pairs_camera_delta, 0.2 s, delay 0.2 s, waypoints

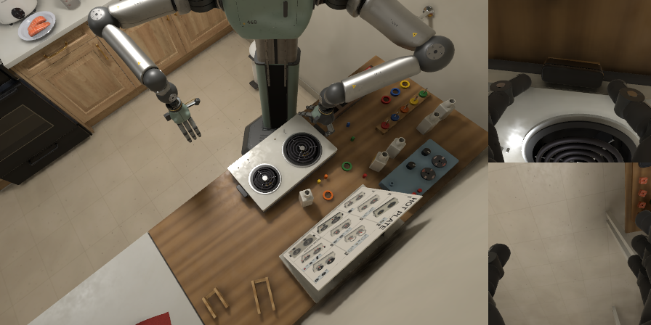R -246 -159 1226, 13 39 91, 51 76 -40, 115, tips 0 -67 145, 23 66 147, 0 66 147, -23 66 147. L 335 -158 1252, 9 35 93, 62 71 -32, 72, tips 0 45 145, 23 -103 128, 0 -44 147, -23 -103 128. Base. Camera 1204, -13 -39 -91

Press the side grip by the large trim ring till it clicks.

R: position x=+0 y=+0 z=+0 rotation rx=-0.3 ry=-0.3 rz=-0.7 grip=+1 thumb thumb_x=+0 thumb_y=+0 thumb_z=+0 index index_x=+0 index_y=-1 index_z=+0 middle middle_x=+0 middle_y=+1 middle_z=+0 ring ring_x=+0 ring_y=-1 ring_z=+0 | L: position x=+1 y=+3 z=+7 grip=+1 thumb thumb_x=+0 thumb_y=+0 thumb_z=+0 index index_x=+0 index_y=+1 index_z=+0 middle middle_x=+0 middle_y=-1 middle_z=+0 ring ring_x=+0 ring_y=+1 ring_z=+0 | base forward=+0 left=+0 turn_left=+0.0
